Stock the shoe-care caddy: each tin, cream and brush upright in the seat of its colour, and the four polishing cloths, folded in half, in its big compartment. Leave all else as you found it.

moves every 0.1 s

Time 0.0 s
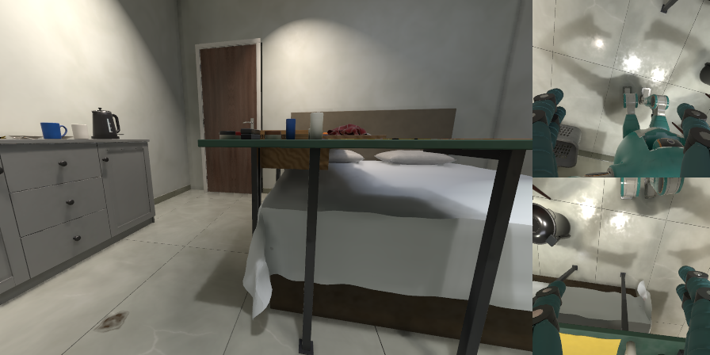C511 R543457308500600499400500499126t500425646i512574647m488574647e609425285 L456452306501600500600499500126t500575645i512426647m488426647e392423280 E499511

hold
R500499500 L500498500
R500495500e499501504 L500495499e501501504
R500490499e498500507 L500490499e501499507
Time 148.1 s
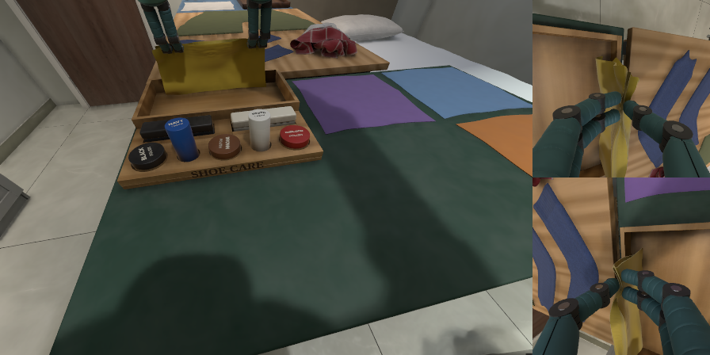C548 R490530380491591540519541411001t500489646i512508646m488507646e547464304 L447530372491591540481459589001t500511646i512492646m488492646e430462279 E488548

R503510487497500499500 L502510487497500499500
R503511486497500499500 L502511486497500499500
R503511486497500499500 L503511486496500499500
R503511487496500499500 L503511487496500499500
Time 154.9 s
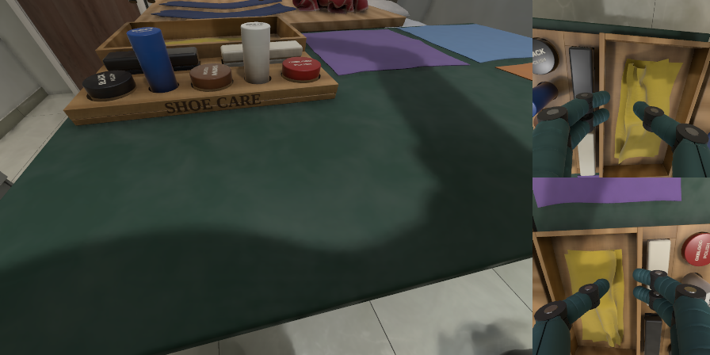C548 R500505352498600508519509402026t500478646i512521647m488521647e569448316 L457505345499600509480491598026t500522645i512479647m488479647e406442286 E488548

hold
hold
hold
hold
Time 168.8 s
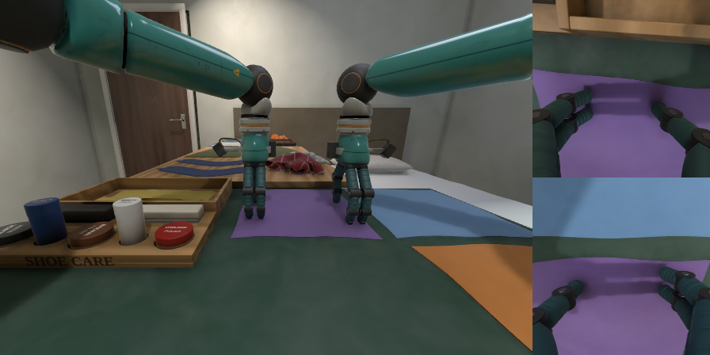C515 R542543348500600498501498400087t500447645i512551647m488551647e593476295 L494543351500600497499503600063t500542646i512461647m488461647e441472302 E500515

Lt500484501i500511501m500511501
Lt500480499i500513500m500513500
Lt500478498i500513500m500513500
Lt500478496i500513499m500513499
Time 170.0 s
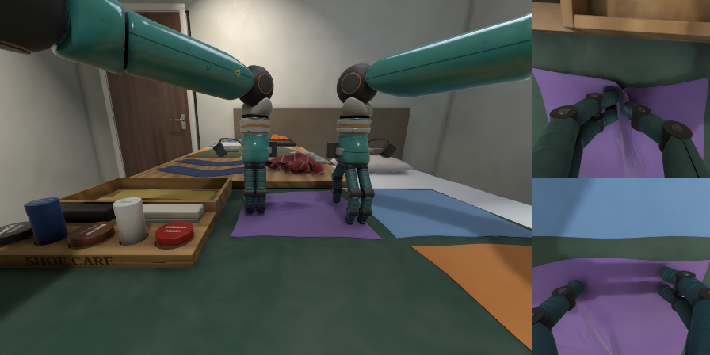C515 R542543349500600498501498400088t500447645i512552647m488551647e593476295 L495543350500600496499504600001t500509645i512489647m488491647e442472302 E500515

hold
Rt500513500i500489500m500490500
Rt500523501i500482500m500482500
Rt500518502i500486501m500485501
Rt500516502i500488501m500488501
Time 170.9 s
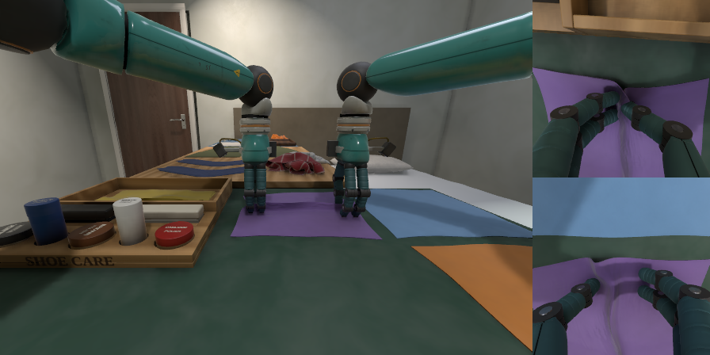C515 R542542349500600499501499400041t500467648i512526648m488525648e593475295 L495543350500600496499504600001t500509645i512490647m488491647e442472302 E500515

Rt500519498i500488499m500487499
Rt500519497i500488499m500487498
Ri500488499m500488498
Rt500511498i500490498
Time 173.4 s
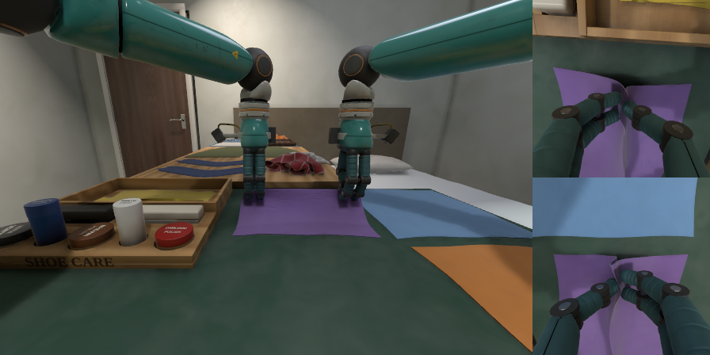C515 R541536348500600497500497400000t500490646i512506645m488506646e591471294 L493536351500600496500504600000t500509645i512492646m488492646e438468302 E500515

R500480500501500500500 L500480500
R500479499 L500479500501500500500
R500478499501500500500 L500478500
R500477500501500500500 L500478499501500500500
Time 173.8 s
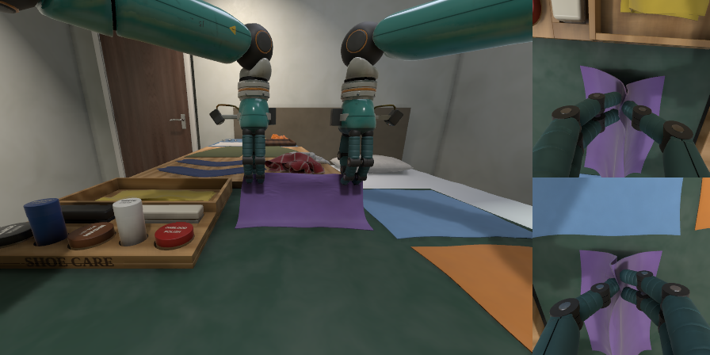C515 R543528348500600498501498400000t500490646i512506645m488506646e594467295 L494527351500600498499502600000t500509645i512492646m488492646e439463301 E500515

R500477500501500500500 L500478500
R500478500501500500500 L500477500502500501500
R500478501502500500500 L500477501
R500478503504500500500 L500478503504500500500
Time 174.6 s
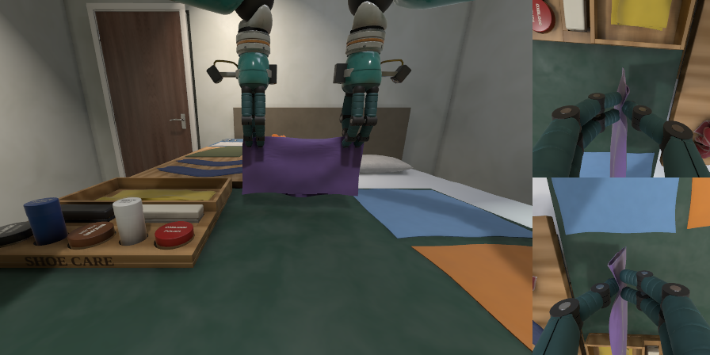C515 R543509351500600507501507400000t500490646i512506645m488506646e595458293 L494509353500600507499493600000t500509645i512492646m488492646e438453300 E500515

R500492503503500500500 L500492503503500500500
R500496502 L500496501
hold
hold
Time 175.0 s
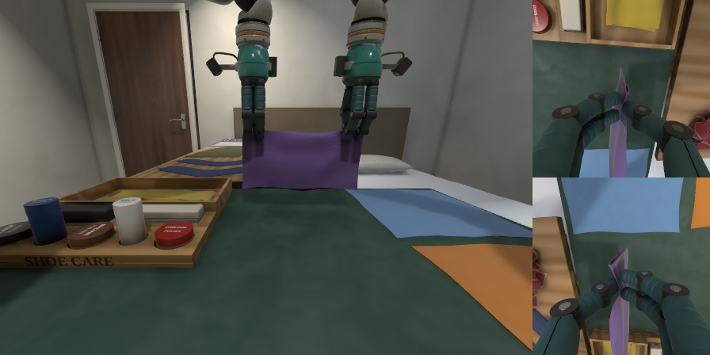C515 R543506352500599511501511401000t500490646i512506645m488506646e595457293 L494506354500599511499489599000t500509645i512492646m488492646e438451300 E500515

hold
hold
hold
hold
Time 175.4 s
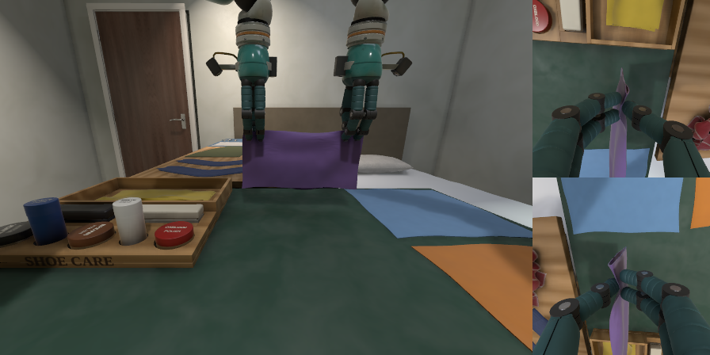C515 R543506352500599510501510401000t500490646i512506645m488506646e595457293 L494506354500599510499490599000t500509645i512492646m488492646e438451300 E500515

hold
hold
hold
hold
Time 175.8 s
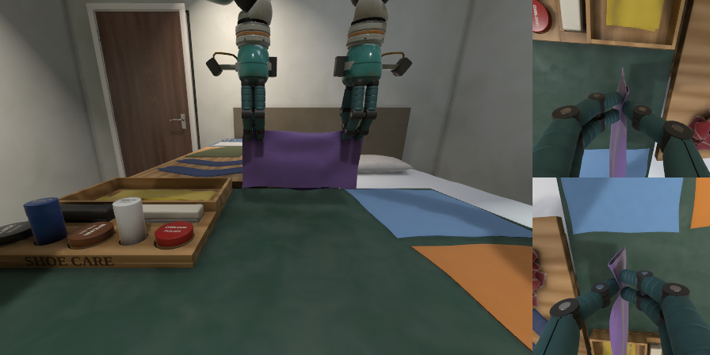C515 R543506352500599510501510401000t500490646i512506645m488506646e595457293 L494506354500599510499490599000t500509645i512492646m488492646e438451300 E500515

hold
hold
hold
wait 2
B500502500
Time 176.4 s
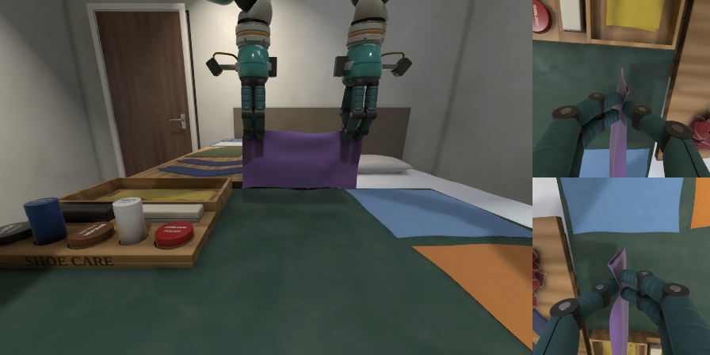C515 R543506352500599510501510401000t500490646i512506645m488506646e595457293 L494506354500599510499490599000t500509645i512492646m488492646e438451300 E500515

B500507500
B500514500
B500520501
B500525501
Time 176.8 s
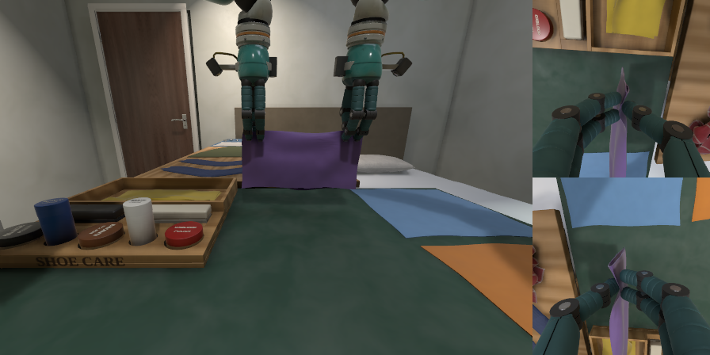C516 R540506351500599510502510401000t500490646i512506645m488506646e593457293 L492506353499599510499490599000t500509645i512492646m488492646e435452299 E500515

B501529501
B501533501
R500500500 B500535501
B500536501
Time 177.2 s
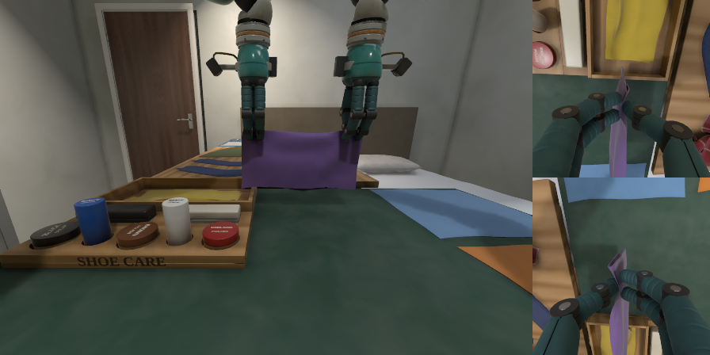C514 R542503355500599510501510401000t500490646i512506645m488506646e593453296 L494502357500599510499490599000t500509645i512492646m488492646e435448303 E500515

B500535501
B500533501
B501531501
B501527501
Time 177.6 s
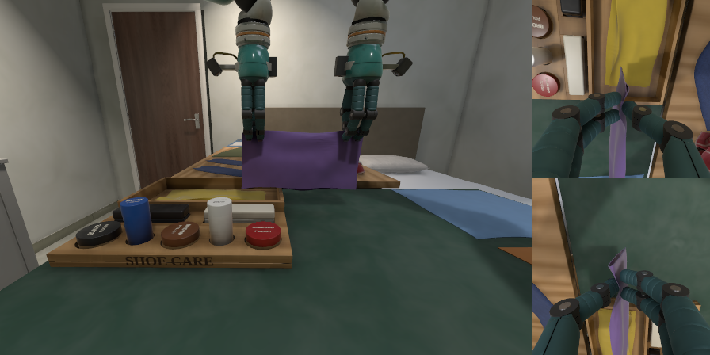C515 R540506352500599510501510401000t500490646i512506645m488506646e592457293 L491506354500599510500490599000t500509645i512492646m488492646e434451301 E500515

B500522501
B500517501
B500511500
hold
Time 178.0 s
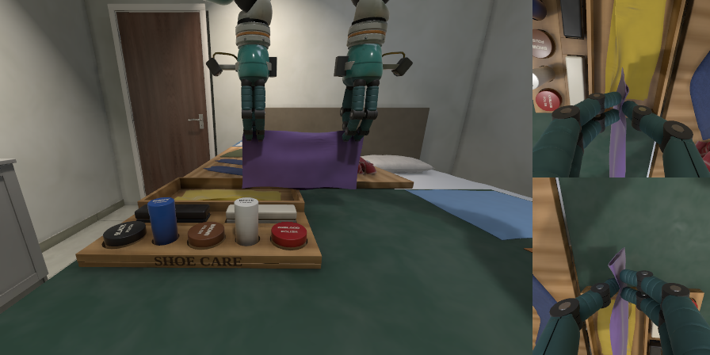C515 R542505350500599510501510401000t500490646i512506645m488506646e595456291 L494505353500599510500490599000t500509645i512492646m488492646e437451299 E500515

hold
hold
R497500501501500500500 L497499501501500500500 B500500500
R492499503 L492499504
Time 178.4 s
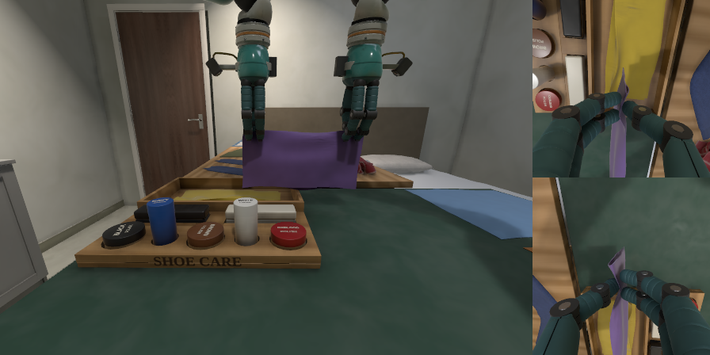C515 R543505350500599511500511401000t500490646i512506645m488506646e594456291 L494505353500599511500489599000t500509645i512492646m488492646e436451299 E500515

R487498505502500500500 L487499506502500500500
R485498507503500500500 L486499507503500500500
R483498509504500500500 L483499508504500500500
R479498510505500500500 L480498510505500500500
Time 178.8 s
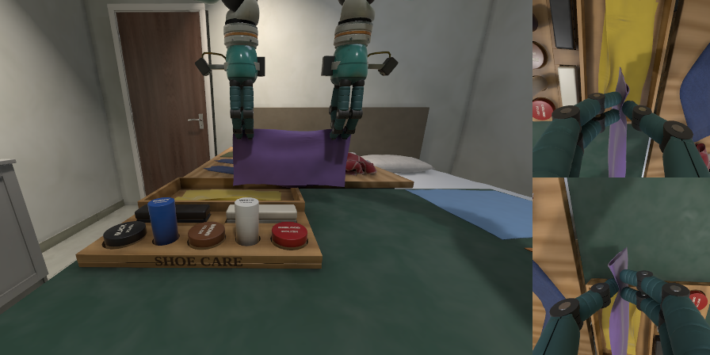C515 R536504353500599515500515401000t500490646i512506645m488506646e590456293 L488504356500599515500485599000t500509645i512492646m488492646e432450298 E500515

R475498511506500500500 L475498512505500500500
R472497513506501500500 L473497513505500500500
R471497514506501500500 L471497514506500500500
R470497514506500500500 L470497514507500500500
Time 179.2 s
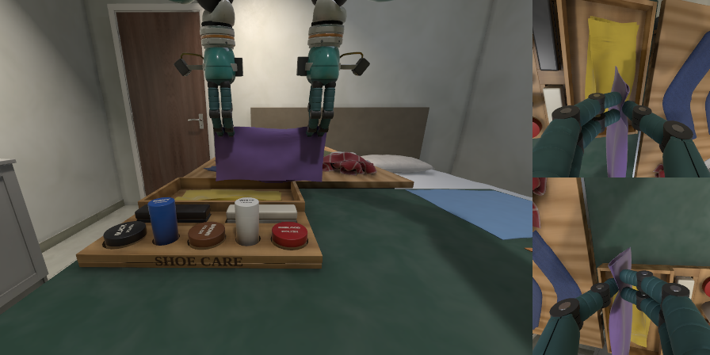C515 R525503359500597523500523403000t500490646i512506645m488506646e581456297 L477503362500597523500477597000t500509645i512492646m488492646e423450297 E500515

R471497514507500500500 L471498514506500500500
R473499514507500500500 L473499514506500500500
R476502515506500501500e479498503 L477502515506500500500
R480504515506500501500 L480504516506500500500
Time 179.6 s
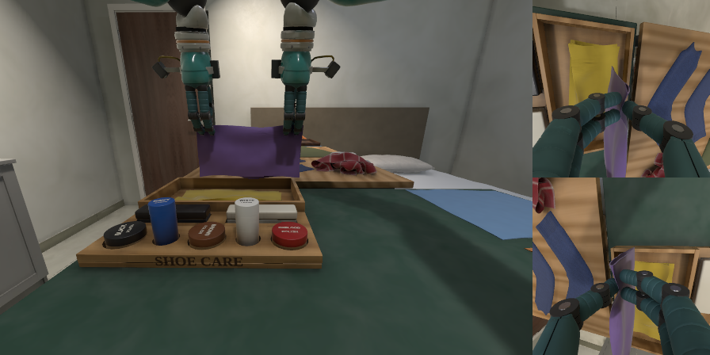C515 R513503366500595532500532405000t500490646i512506645m488506646e570456299 L465503368500595532500468595000t500509645i512492646m488492646e415451294 E500515

R483505515506500500500 L483505516506500500500
R485507514506500500500 L485506515506500500500
R487506513505500500500 L488506512505500500500
R490505511504500500500 L490505510504500500500
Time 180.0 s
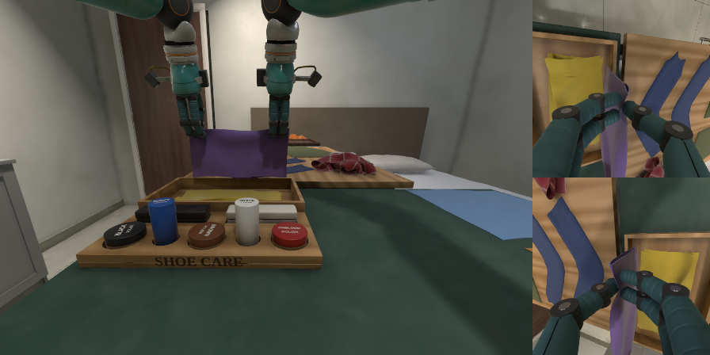C515 R507505372500592539500539408000t500490646i512506645m488506646e563457300 L458505374500592539500461592000t500510645i512492646m488492646e411453294 E500515

R492503508503500500500 L492503508503500500500
R495502505502500500500 L494502506502500500500
R497501502
hold
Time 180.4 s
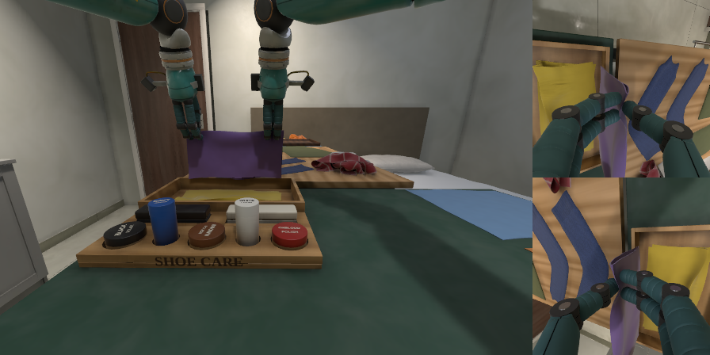C515 R504506374500591542500542409000t500490646i512506645m488506646e560458300 L456506377500591542500458591000t500510645i512492646m488492646e410454293 E500515

R500500500
L500500500
hold
hold
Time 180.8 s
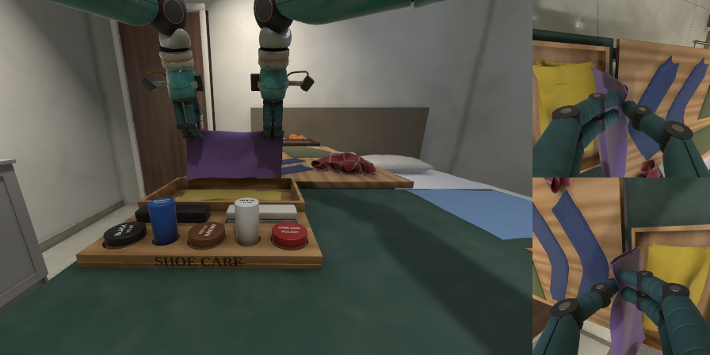C515 R504506374500591542500542409000t500490646i512506645m488506646e560458300 L456506377500591542500458591000t500510645i512492646m488492646e410454293 E500515

hold
hold
hold
hold
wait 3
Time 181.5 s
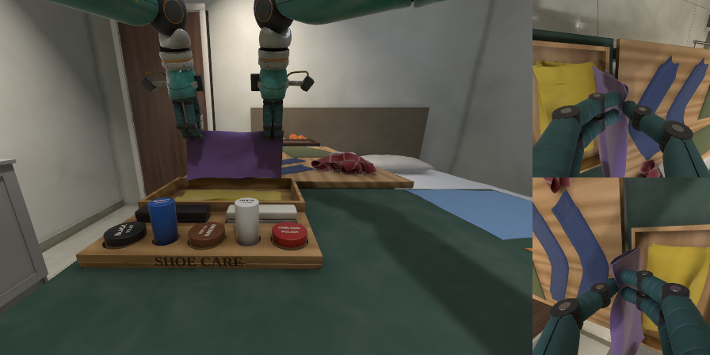C515 R504506374500591542500542409000t500490646i512506645m488506646e560458300 L456506377500591542500458591000t500510645i512492646m488492646e410454293 E500515

R500504499 L500504498
R500508498 L500508497
R500513498 L500513497
R500515499 L500515498
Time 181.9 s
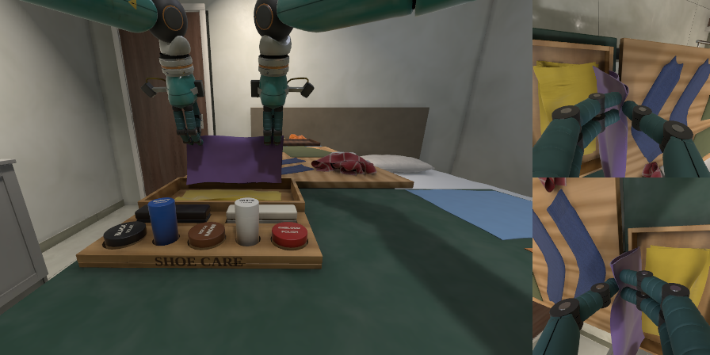C515 R504510374500591542500542409000t500490646i512506645m488506646e561460300 L456509376500591542500458591000t500510645i512492646m488492646e409455293 E500515

R500516498 L500516498
R500515497499500500500 L500515496
R500513493 L500513492499500500500
R500512489498500500500 L499512489497500500500
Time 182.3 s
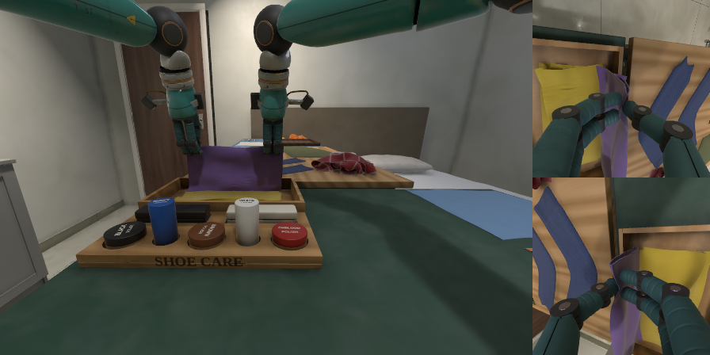C515 R504516371500591541500541409000t500490646i512506645m488506646e562463300 L456516373500591541500459591000t500510645i512492646m488492646e408458293 E500515

R500511486497500500500 L499511487497500500500
R500511486496500500500 L499511486497500500500
R500510487496500500500 L500511487496500500500
R500511487496500500500 L500511487496500500500
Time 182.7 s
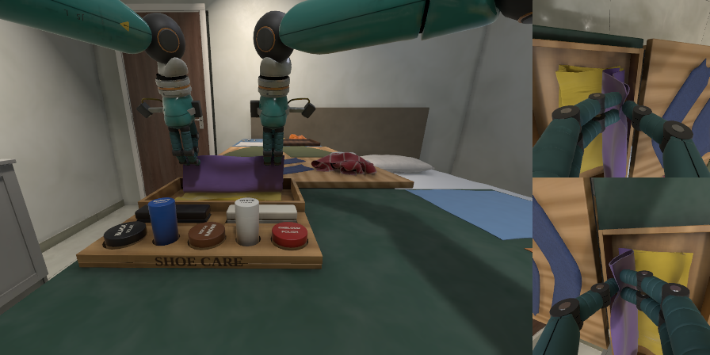C515 R504521366500593537500537407000t500490646i512506645m488506646e565465300 L456521368500593537500463593000t500510645i512492646m488492646e406459292 E500515

R500512487496500500500 L500512487496500500500
R500512488495500500500 L500512487495500500500
R500512488495500500500 L500512488495500500500
R500512488495500500500 L500512488495500500500
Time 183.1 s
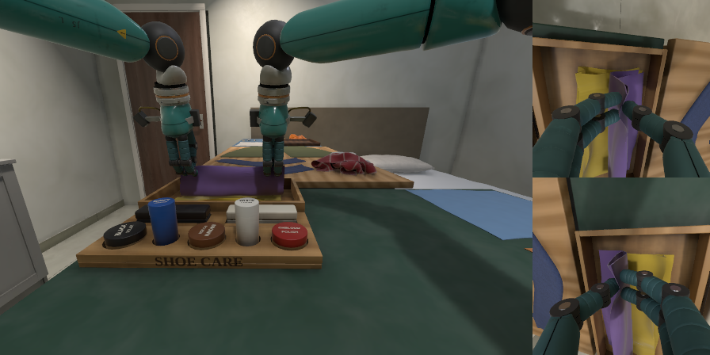C515 R504527360500595530500530405000t500490646i512506645m488506646e566468300 L456527362500595530500470595000t500510645i512492646m488492646e404461291 E500515

R500513488495500500500 L500512488495500500500
R500512488495500500500e502503500 L500512488495500500500e499501500
R500512487495500500500e502502500 L500512488495500500500
R500511488496500500500 L500512489495500500500
